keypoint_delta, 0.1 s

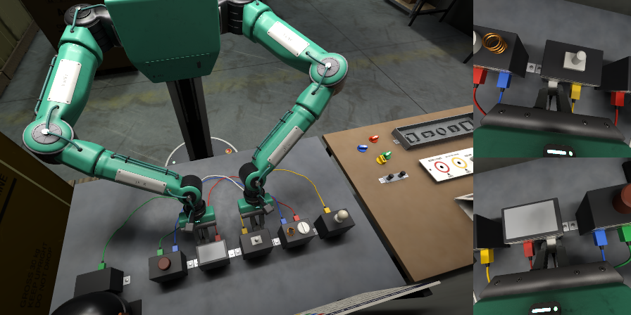R -116 773 200, 12 86 -49, -97 0 -24, 17. L 71 774 247, 13 87 -48, -97 1 -24, 17. Base. Camera 831, 0 82 58, 100 1 0

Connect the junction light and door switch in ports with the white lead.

R500500500517500504484500496 L500500500484501497517500505 B500500500
